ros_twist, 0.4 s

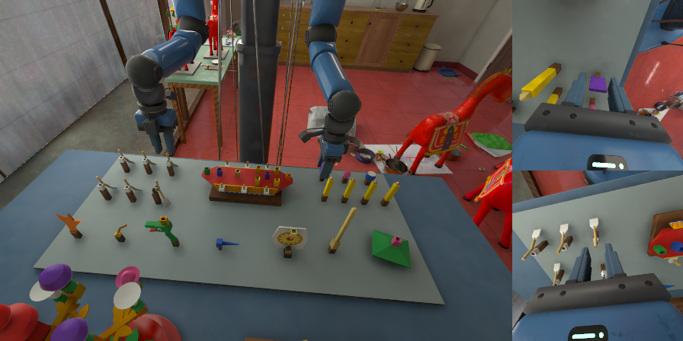R 350 -243 122, 4 0 -100, -1 100 0, 28. L 321 247 63, 0 0 -100, -100 0 0, 42. Base. Camera 869 53 560, -72 -3 -69, -7 100 4

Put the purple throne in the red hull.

right_twist: {linear: {x: 0.000, y: 0.000, z: 0.000}, angular: {x: 0.00, y: 0.00, z: 0.00}}
right_gripper: {position: 0.028}
left_twist: {linear: {x: 0.001, y: 0.000, z: -0.011}, angular: {x: -0.02, y: -0.01, z: 0.00}}
left_gripper: {position: 0.019}
cmd_vel: {linear: {x: 0.000, y: 0.000}, angular: {z: 0.000}}
